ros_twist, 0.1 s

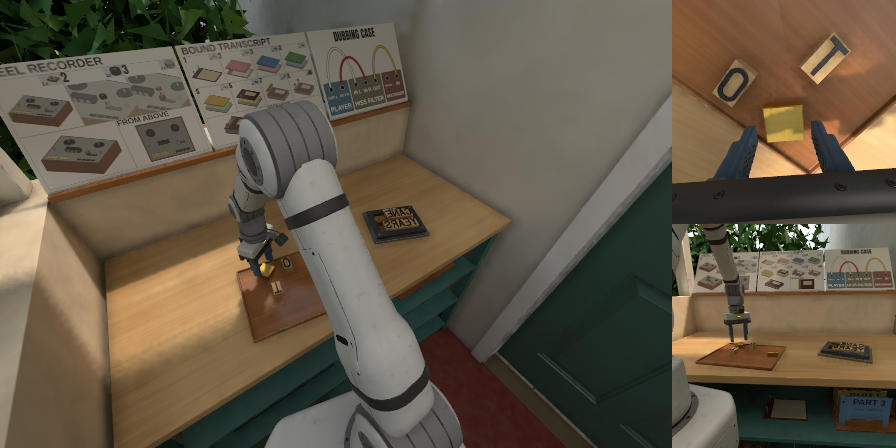R 566 153 49, 0 0 -100, -78 63 0, 54. Base. Camera 2 123 695, 69 -24 -68, -33 -94 0

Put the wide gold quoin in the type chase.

twist: {linear: {x: -0.004, y: -0.002, z: -0.038}, angular: {x: 0.00, y: 0.00, z: 0.00}}
gripper: {position: 0.054}
cmd_vel: {linear: {x: 0.000, y: 0.000}, angular: {z: 0.00}}
